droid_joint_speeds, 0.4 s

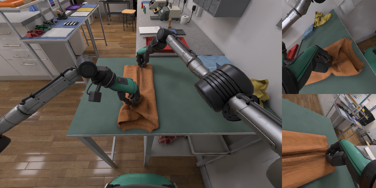R joints 76 0 -41 30 61 -62 -39, 689 -12 927, 2 2 -100, 60 80 3, 0, tips 16 48 121, 22 58 125, 3 55 124, -12 52 122, -28 54 109. L joints 46 43 -46 118 75 -73 -21, 405 44 942, 1 -4 -100, -22 98 -4, 0, tips 16 -46 121, 23 -57 125, 4 -52 123, -12 -51 122, -28 -52 109. Torso joints 277. Base. Head 0 44. Camera 121 0 1328, 65 0 -76, 0 -100 0

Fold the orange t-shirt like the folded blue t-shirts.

[0.00, 0.00, 0.00, 0.00, 0.00, 0.00, 0.00, 1.00, -0.001, -0.003, 0.002, 0.000, 0.000, 0.000, 0.000, 0.000, 0.000, 0.000, 0.000, 0.000, 0.000, 0.003, 0.000, -0.02, 0.00, -0.01, -0.01, -0.02, 0.02, -0.02, 1.00, -0.001, 0.005, 0.002, -0.001, -0.002, 0.001, 0.000, 0.000, 0.000, 0.000, -0.003, 0.000, 0.000, -0.003, 0.000, 0.000, 0.000, 0.000, 0.000, 0.00, 0.00]
